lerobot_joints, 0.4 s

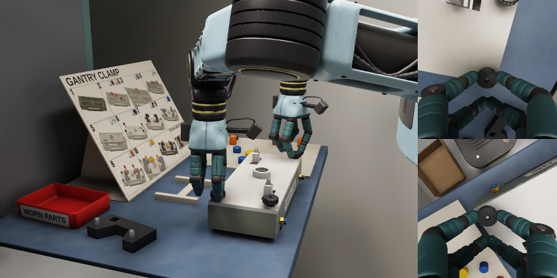R joints 96 55 -97 133 -89 86 -164, 344 -152 77, 0 0 -100, 47 88 0, 19, tips 19 -17 130, 19 18 131, -19 5 127, -19 -5 127. L joints 108 43 -112 110 -80 77 166, 441 150 76, 0 0 -100, -21 98 0, 19, tips 19 17 131, 19 -18 131, -19 -5 127, -19 5 127. Torso joints 681. Base. Camera 200 834 370, 32 -91 -26, -94 -33 0
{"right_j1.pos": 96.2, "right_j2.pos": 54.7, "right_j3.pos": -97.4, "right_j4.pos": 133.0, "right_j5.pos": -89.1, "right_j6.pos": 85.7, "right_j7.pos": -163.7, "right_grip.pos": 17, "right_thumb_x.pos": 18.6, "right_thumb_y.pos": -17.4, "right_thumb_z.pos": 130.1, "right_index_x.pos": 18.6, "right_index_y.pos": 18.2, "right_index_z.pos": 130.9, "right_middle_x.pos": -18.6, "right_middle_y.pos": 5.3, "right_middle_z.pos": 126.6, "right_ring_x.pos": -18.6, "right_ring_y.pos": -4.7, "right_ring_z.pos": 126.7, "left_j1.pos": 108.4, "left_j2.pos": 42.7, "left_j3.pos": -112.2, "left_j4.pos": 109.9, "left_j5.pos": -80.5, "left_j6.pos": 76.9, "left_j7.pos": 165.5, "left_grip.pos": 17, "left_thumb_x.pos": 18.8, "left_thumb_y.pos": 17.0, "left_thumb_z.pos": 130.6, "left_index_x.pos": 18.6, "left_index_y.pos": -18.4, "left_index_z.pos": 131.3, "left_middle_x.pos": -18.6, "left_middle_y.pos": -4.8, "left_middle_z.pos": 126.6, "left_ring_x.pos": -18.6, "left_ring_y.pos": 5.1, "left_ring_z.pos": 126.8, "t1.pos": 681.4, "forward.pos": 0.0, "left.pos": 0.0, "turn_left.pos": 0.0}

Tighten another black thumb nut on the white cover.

{"right_j1.pos": 98.3, "right_j2.pos": 56.0, "right_j3.pos": -100.1, "right_j4.pos": 133.9, "right_j5.pos": -89.0, "right_j6.pos": 84.3, "right_j7.pos": -143.5, "right_grip.pos": 4, "right_thumb_x.pos": 18.6, "right_thumb_y.pos": 9.5, "right_thumb_z.pos": 116.0, "right_index_x.pos": 18.6, "right_index_y.pos": -23.0, "right_index_z.pos": 104.0, "right_middle_x.pos": -18.6, "right_middle_y.pos": -22.4, "right_middle_z.pos": 106.3, "right_ring_x.pos": -18.6, "right_ring_y.pos": 23.4, "right_ring_z.pos": 106.7, "left_j1.pos": 107.3, "left_j2.pos": 41.4, "left_j3.pos": -111.2, "left_j4.pos": 109.0, "left_j5.pos": -80.7, "left_j6.pos": 77.1, "left_j7.pos": 145.3, "left_grip.pos": 4, "left_thumb_x.pos": 18.8, "left_thumb_y.pos": -10.5, "left_thumb_z.pos": 116.1, "left_index_x.pos": 18.6, "left_index_y.pos": 24.6, "left_index_z.pos": 102.8, "left_middle_x.pos": -18.6, "left_middle_y.pos": 22.1, "left_middle_z.pos": 107.1, "left_ring_x.pos": -18.6, "left_ring_y.pos": -21.9, "left_ring_z.pos": 107.3, "t1.pos": 681.9, "forward.pos": 0.1, "left.pos": 0.0, "turn_left.pos": 0.0}
